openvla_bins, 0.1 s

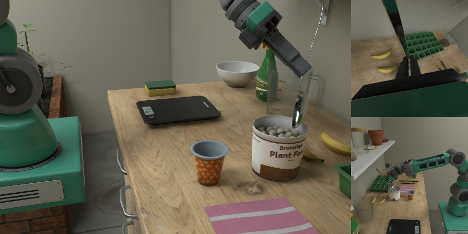R 254 -98 754, 67 73 -13, -5 -12 -99, 9. Camera 1334, 0 -92 -40

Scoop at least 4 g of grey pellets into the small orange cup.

126 133 130 128 128 131 0
